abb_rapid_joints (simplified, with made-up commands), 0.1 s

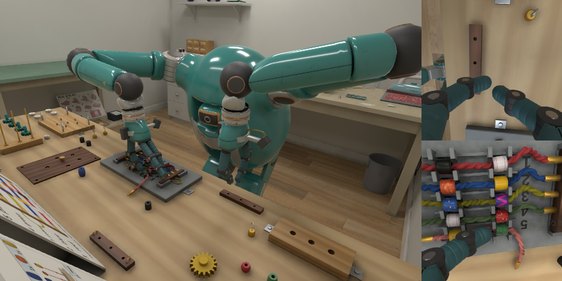R joints 115 53 -77 115 93 -78 -2, 435 -28 34, 1 14 -99, 1 99 14, 85, tips 0 -9 143, 12 82 143, -12 104 128. L joints 149 90 -114 131 -69 77 62, 381 243 93, -7 0 -100, 100 0 -7, 48, tips 0 9 145, 12 -9 146, -12 -103 128. Torso joints 360. Base. Camera 851 517 434, -73 -54 -42, -60 80 4
T_ROB_R: MoveAbsJ [115.1,52.9,-77.5,115.2,93.4,-77.8,-1.9], v10, fine, tool0;
T_ROB_R: g_MoveTo 84.5;
T_ROB_R: Set_thumb [0.0,-8.7,142.8];
T_ROB_R: Set_index [11.5,82.2,142.8];
T_ROB_R: Set_middle [-11.5,103.6,128.2];
T_ROB_L: MoveAbsJ [148.8,90.1,-114.2,130.8,-69.0,76.7,62.1], v10, fine, tool0;
T_ROB_L: g_MoveTo 48.1;
T_ROB_L: Set_thumb [0.0,9.2,145.2];
T_ROB_L: Set_index [11.5,-8.5,146.3];
T_ROB_L: Set_middle [-11.5,-103.4,128.0];
Set_torso [359.7];
Set_base [0.0,0.0,0.0];

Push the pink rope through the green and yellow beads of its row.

T_ROB_R: MoveAbsJ [114.6,54.2,-77.3,115.8,93.5,-77.8,-2.6], v60, fine, tool0;
T_ROB_R: g_MoveTo 85.8;
T_ROB_R: Set_thumb [0.0,-9.8,143.3];
T_ROB_R: Set_index [11.5,81.8,143.0];
T_ROB_R: Set_middle [-11.5,103.6,128.3];
T_ROB_L: g_MoveTo 48.4;
T_ROB_L: Set_thumb [0.0,9.1,145.2];
T_ROB_L: Set_index [11.5,-8.4,146.3];
T_ROB_L: Set_middle [-11.5,-103.5,127.9];
